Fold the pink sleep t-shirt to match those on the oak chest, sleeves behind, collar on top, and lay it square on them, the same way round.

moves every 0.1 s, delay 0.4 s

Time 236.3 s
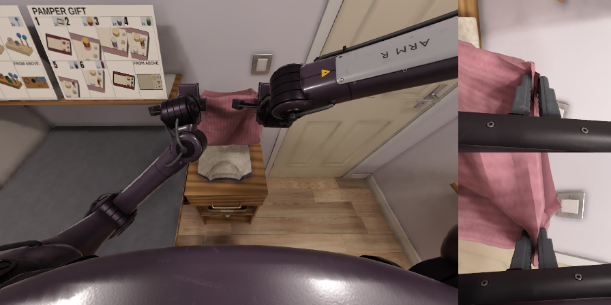C555 R524587364500547588500412547007e580505283 L470587364500547588500412547009e421610271 E500554

hold
hold
hold
hold
hold
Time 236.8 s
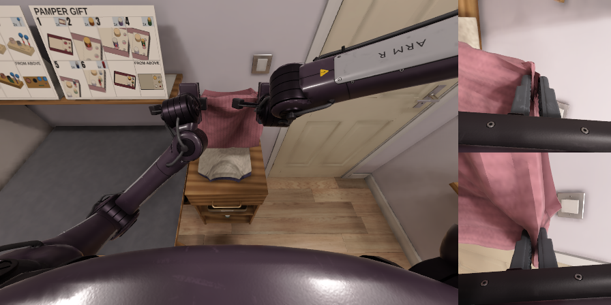C555 R524588365500547588500412547007e580506284 L470588365500547588500412547009e422611271 E500554

R499501503 L500500503
R499501508e503510507 L499500507
R499501512501500500500e506517510 L498501512501500500500
R498502516e506520511 L497501516502500500500
R497503521502500500500e503521512 L497503520502500500500
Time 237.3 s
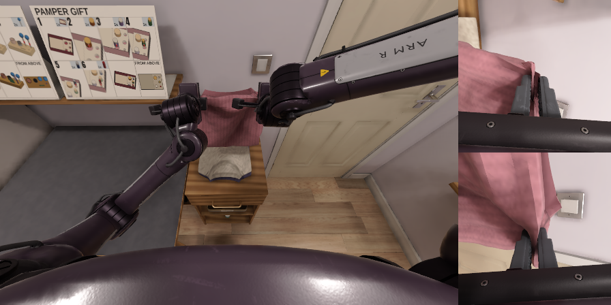C555 R524587366500547588500412547007e580506284 L470588366500547588500412547009e423611271 E500554

R497504524e501522513 L496504524502500500500
R496505525502500500500e500521512 L496505525
R496505524502500500500 L496505525502500499500
R497506524 L497505525
R496506524502500500500e492515510 L497506524503500500500
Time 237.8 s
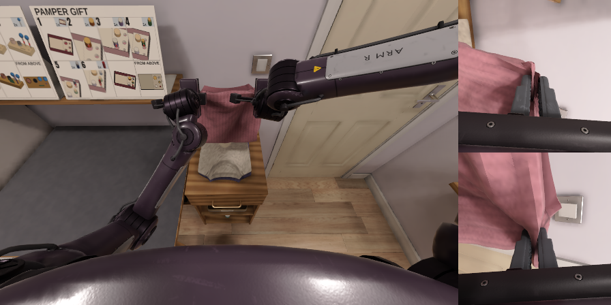C555 R523589375500546589500411546007e583514289 L469589375500546589501411546009e434616267 E500554

R496506523e494519511 L497505524
R498507523502500500500 L497506524502500500500
R498507524 L498506524502500499500
R498508523502500499500 L498507523502500499500
R498508523502500500500e488517509 L498508523503500500500
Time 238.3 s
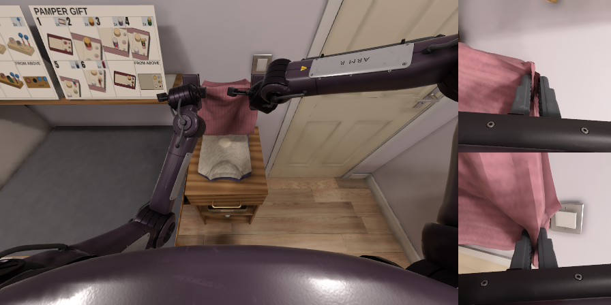C555 R521593391501543590500410543007e580524295 L467594391500543590501410543009e448616267 E500554

R497509523502499500500e491522509 L498509523503500500500
R498510522502499500500 L498510522
R499510521503500500500 L498509522502500499500
R499510518 L499509519503500500500
R499508515502500500500 L499508515
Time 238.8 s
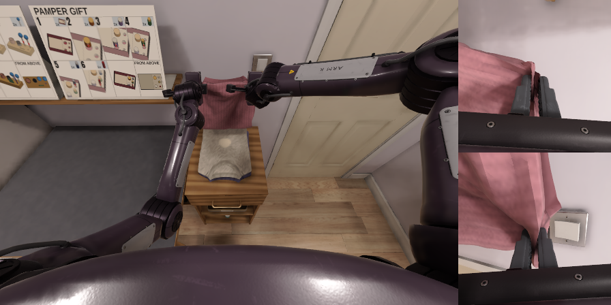C555 R520598403501541591500409541007e576530299 L466598403501541591501409541009e452612271 E500554

R500505511e492516504 L499505510
R500503506e496515503 L499503506
R501501502 L499501502
hold
hold
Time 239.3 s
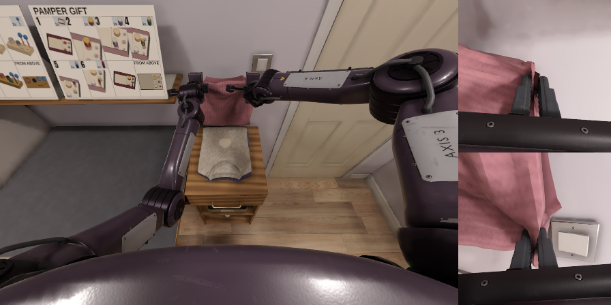C555 R520604415501538593500407538007e570540302 L466604415501538592501408538009e454607277 E500554

hold
L499498499501500499500
hold
L500499498
L500499498
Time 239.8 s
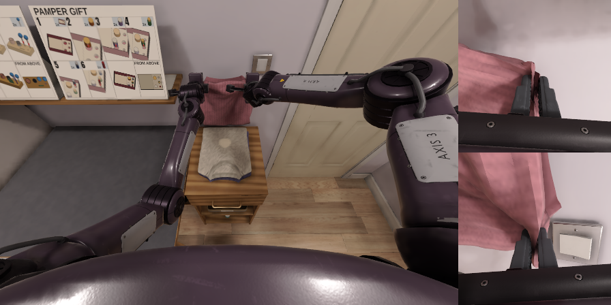C555 R520605416501538593501407538007e570542302 L466605416501538592501408538009e454607278 E500554

hold
hold
hold
hold
hold
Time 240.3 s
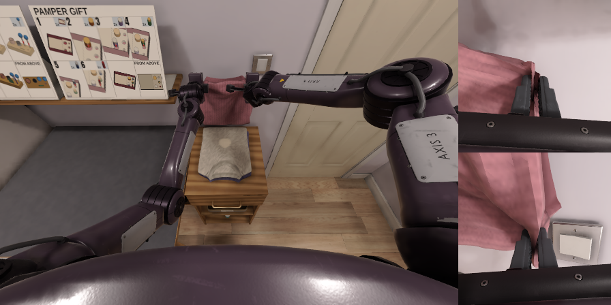C555 R520605416501538593501407538007e570542302 L466605416501538593500407538009e454607278 E500554

hold
hold
hold
hold
hold
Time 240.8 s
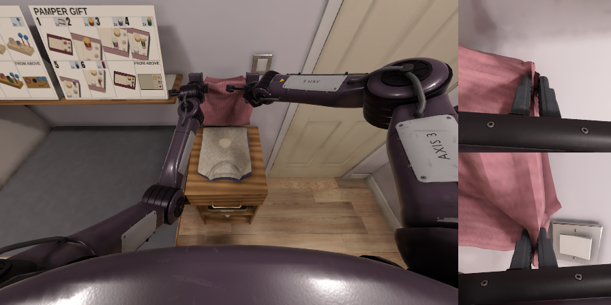C555 R520605416501538593501407538007e570542302 L466605416501538593500407538009e454607278 E500554

hold
R500500500 L499500501
R499502503 L499501503501499500500
R499504505501500499500 L499503506
R499504506 L498504507
R499505507 L498505507
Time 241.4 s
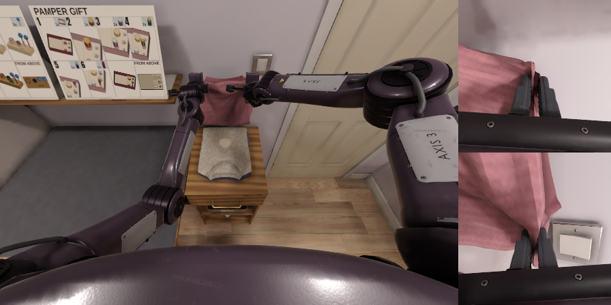C555 R520605416501538593501407538007e570542302 L466605416501538593500407538009e454607278 E500554

R499507506 L498506506
R499507505 L499506505
R499507503 L499507504
R500508502 L499509503
R499508502 L499509502
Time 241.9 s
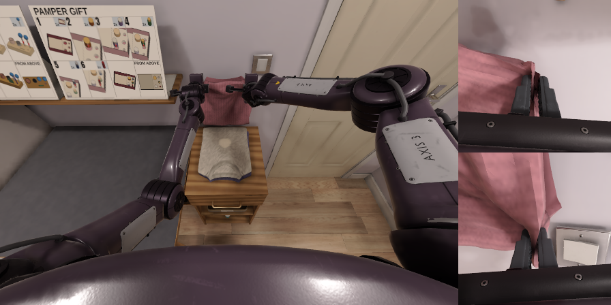C555 R520609421501537593500407537007e565546303 L465608421501537593500407537009e454604281 E500554

R499509501 L499508501
R500509500 L499508500
R500507499 L499507499
R500504499 L499505498
L499502498
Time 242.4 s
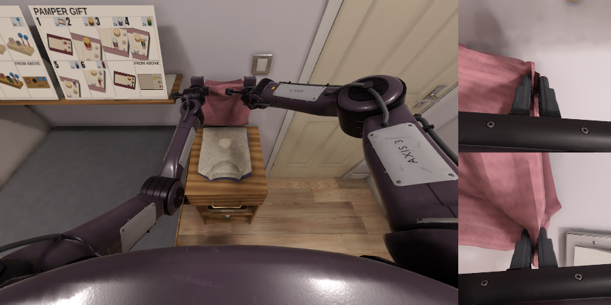C555 R519614423501537593500407537007e562551304 L465614424501537593500407537009e454603282 E500554

hold
R500499497 L500498498
hold
hold
hold
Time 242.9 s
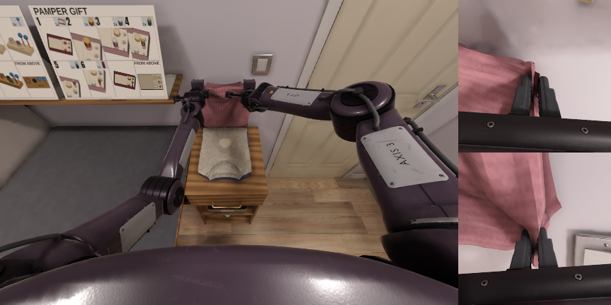C555 R519617423501537593500407537007e561553304 L465617424501537593500407537009e454603282 E500554

hold
R501498497 L499498499
hold
R500498498
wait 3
R500500496 L499501495
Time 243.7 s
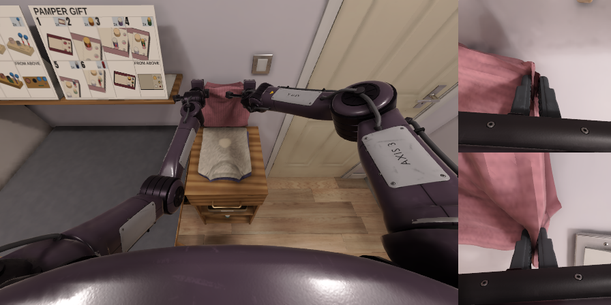C555 R519617423501537593500407537007e561553304 L465616424501537593500407537009e454602283 E500554

R500502493 L499503492
R501505490 L500505489e496505496
R501507488 L500507487
R501509486500500501500 L500510484
R501511483 L500511483
R501512482 L501512482
R501513481 L501512481
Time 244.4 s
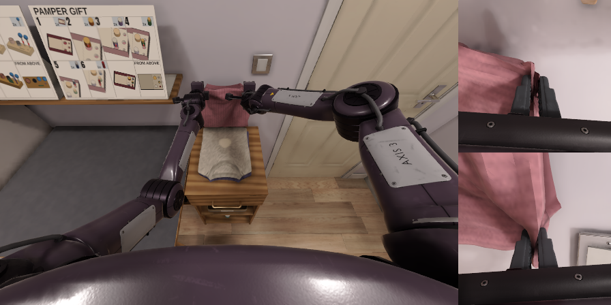C555 R519618421501537593500407537007e562552304 L465618422501537593500407537009e453605280 E500554

R500513481e508510498 L500513481
R500513482e507512498 L499512482
R500513482e506509498 L499512482
R500512482 L500512482501500500500
R500512481501500499500 L500513482
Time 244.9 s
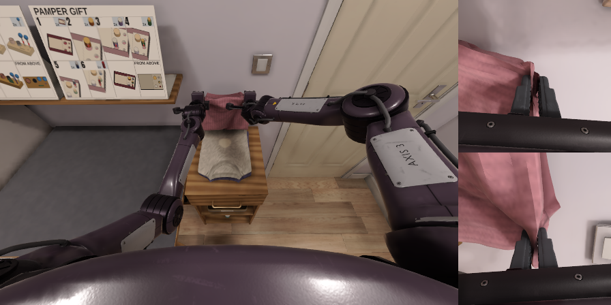C555 R519626412501537593501407537007e569554303 L465626412501537593500407537009e453613270 E500554

R500512482 L499512482
R500512482501500500500 L499512482
R500512482 L499512482501500500500
R500513482 L500513482
R500513482e503513498 L500514482
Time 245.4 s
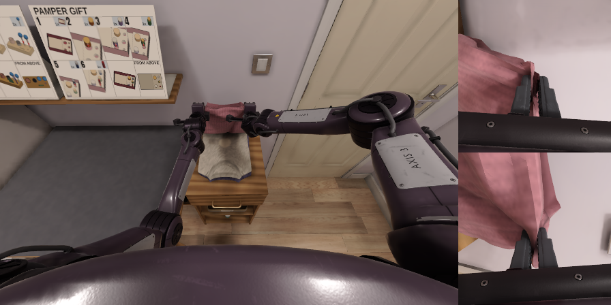C555 R519633403501537593500407537007e572557302 L465633403501537593500407537009e452618261 E500554

R500513482501500500500e502513498 L500513483501500500500
R500513483e499509499 L500513482
R499513483e498507499 L500513482
R500513483501500499500e500510498 L499514483501500499500
R500513483e501512497 L499513483
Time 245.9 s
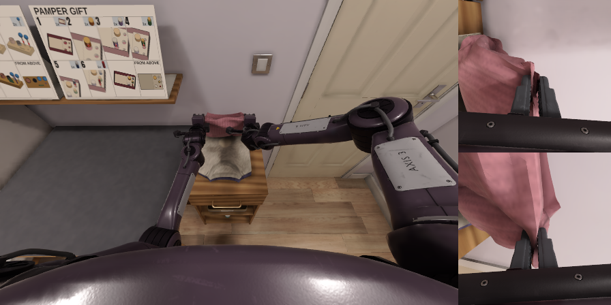C555 R519640393501536593501407536007e574561301 L465641394501536593500407536009e452622251 E500554

R500514482e499511498 L500514483
R500513483501499500500e497508499 L501513484501500500500
R500513484e497511499 L500513484
R500511486501500500500e498512498 L499511486
R500509488e498511498 L499509488
